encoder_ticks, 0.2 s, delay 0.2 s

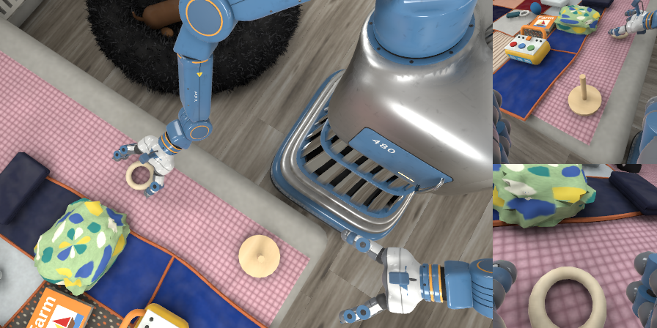R joints 66 97 20 64 140 47 -121, 489 -497 55, 83 -35 -42, -33 -93 14, 97, tips 0 -61 116, 15 59 118, -15 59 118. L joints 12 62 -6 126 -59 -52 64, 416 37 280, 45 -73 -51, -87 -49 -6, 115, tips 0 72 116, 15 -71 117, -15 -71 117. Torso joints 13. Camera 463 -167 939, -17 -11 -98, -55 83 0
2802,3152,2271,2774,3635,2587,668,97,0,-61,116,15,59,118,-15,59,118,2180,2759,1982,3486,1381,1457,2773,115,0,72,116,15,-71,117,-15,-71,117,13

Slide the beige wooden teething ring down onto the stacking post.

2794,3195,2265,2710,3624,2577,687,97,0,-61,116,15,59,117,-15,59,117,2180,2759,1982,3486,1381,1457,2773,115,0,72,116,15,-71,117,-15,-71,117,13
